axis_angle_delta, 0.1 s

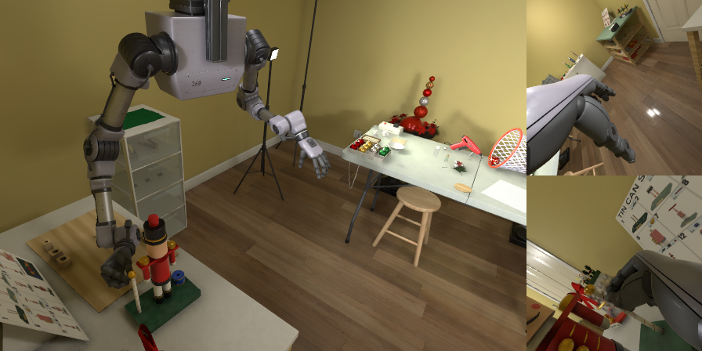R 314 -459 166, 99 10 9, 10 -100 1, 0, tips 15 41 123, 21 51 126, 5 52 124, -11 40 64, -27 38 58. L 306 344 240, 10 12 -99, -99 6 -9, 96, tips 15 12 123, 26 -105 124, 5 -106 125, -16 -106 122, -40 -102 103. Base. Camera 987 -636 898, -60 61 -51, 68 73 7

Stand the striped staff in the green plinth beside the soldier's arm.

right thumb: 0.0 0.1 0.1; index: 0.0 -0.1 0.0; middle: 0.0 -0.2 0.2; ring: 0.0 0.0 0.2; little: 0.0 0.0 0.2
